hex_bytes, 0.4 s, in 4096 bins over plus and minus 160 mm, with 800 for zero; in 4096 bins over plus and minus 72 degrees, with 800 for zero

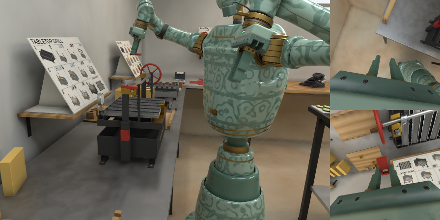R -153 83 1372, -27 96 3, -11 0 -99, 23. L 178 93 667, -34 93 -15, -9 13 99, 28. Base. Camera 484, 1 27 96, 100 -3 0

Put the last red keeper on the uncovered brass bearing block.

986A6A8DF7F98097F0FFF800800800800800800BF5800800800
